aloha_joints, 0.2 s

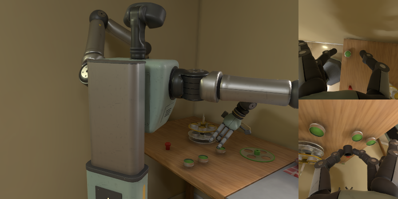R joints 97 93 -102 131 -65 19 -46, 352 -299 132, 4 51 -86, -100 7 0, 19, tips 0 -20 145, 23 98 133, 0 17 146, -23 95 136. L joints 148 21 -138 122 -73 18 -40, 498 276 300, 24 44 -87, 87 -49 0, 59, tips 0 40 145, 23 -101 131, 0 -38 147, -23 -102 129. Torso joints 719. Base. Camera -836 -468 582, 88 41 -22, 42 -91 1
[2.585, 0.374, -2.411, 2.129, -1.274, 0.312, -0.704, 0.47, 0.000, 0.040, 0.145, 0.023, -0.101, 0.131, 0.000, -0.038, 0.147, -0.023, -0.102, 0.129, 1.687, 1.625, -1.785, 2.283, -1.133, 0.324, -0.798, 0.15, 0.000, -0.020, 0.145, 0.023, 0.098, 0.133, 0.000, 0.017, 0.146, -0.023, 0.095, 0.136, 0.719, 0.000, 0.000, 0.000]

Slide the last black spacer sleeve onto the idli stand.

[2.586, 0.374, -2.410, 2.130, -1.274, 0.312, -0.704, 0.47, 0.000, 0.040, 0.146, 0.023, -0.104, 0.128, 0.000, -0.038, 0.147, -0.023, -0.102, 0.129, 1.690, 1.470, -1.746, 2.201, -1.114, 0.336, -0.708, 0.03, 0.000, -0.011, 0.142, 0.023, 0.098, 0.133, 0.000, 0.003, 0.140, -0.023, 0.099, 0.132, 0.719, 0.000, 0.000, 0.000]
